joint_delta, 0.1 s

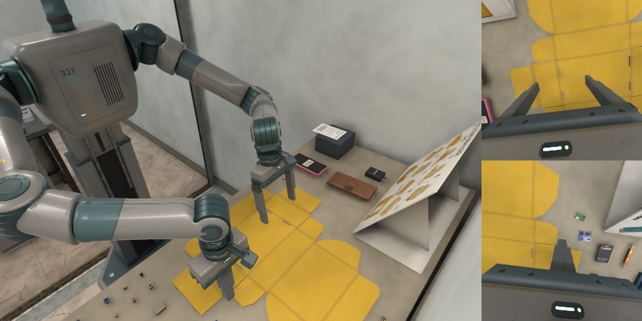R joints 78 15 -92 63 -99 79 -128, 739 -86 50, 3 0 -100, -5 -100 0, 0. L joints 52 32 -53 96 52 -98 45, 667 207 58, 17 -1 -99, -5 -100 0, 119. Torso joints 794. Base. Camera 1050 -301 715, -58 56 -60, 73 68 -8

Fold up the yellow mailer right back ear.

R472472497423505481452501 L473495489479475538490500 B500500500
